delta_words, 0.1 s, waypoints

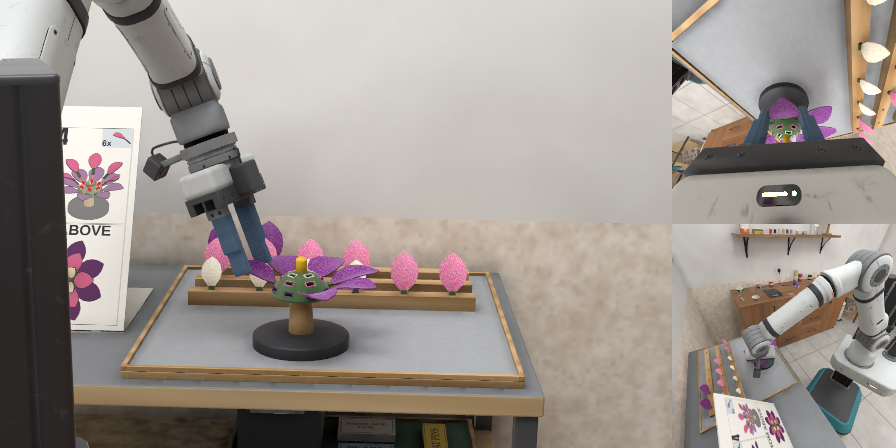R -98 357 1300, 35 93 -14, 40 -2 92, 42. Camera 464, 0 23 97, 100 -1 0

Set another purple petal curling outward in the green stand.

R right 0 tipnear 1 close 3
